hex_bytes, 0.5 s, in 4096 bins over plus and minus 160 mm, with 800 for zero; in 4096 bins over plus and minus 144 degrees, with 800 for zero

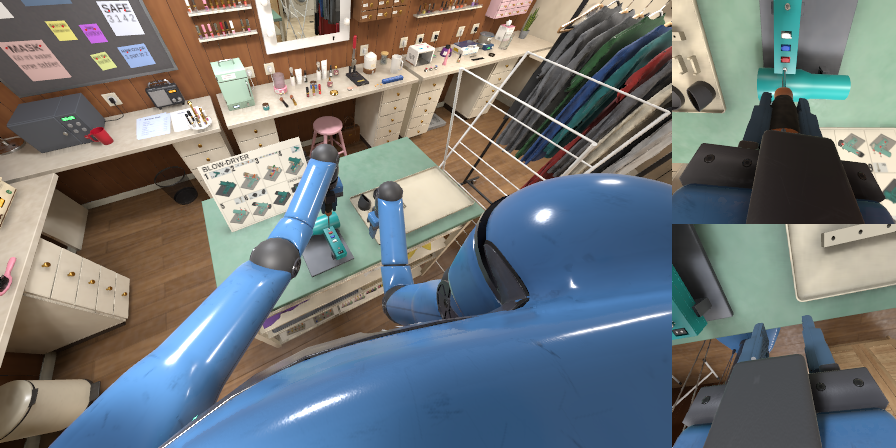R 163 739 457, 0 100 0, 91 0 42, 42. L -28 637 496, 0 100 0, -96 0 -28, 30. Base. Camera 860, 0 83 56, 100 0 0

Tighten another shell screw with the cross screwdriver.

8008008008008008008C47E57DE7FD8008024A5FF0800800800
